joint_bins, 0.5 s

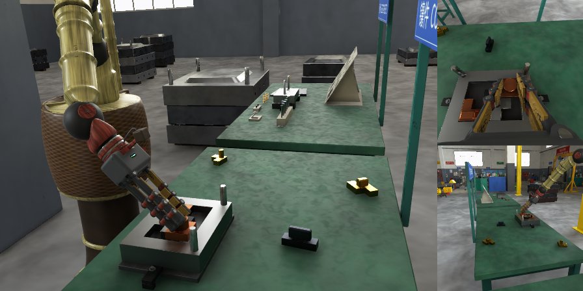R joints 50 38 38 62 -107 -38 -116, 657 -500 105, 70 8 -71, 11 -99 0, 34. Torso joints 285. Camera 1055 -1116 501, -41 85 -33, 91 41 -5

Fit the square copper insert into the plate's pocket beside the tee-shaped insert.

128 133 129 124 130 129 125 1 128
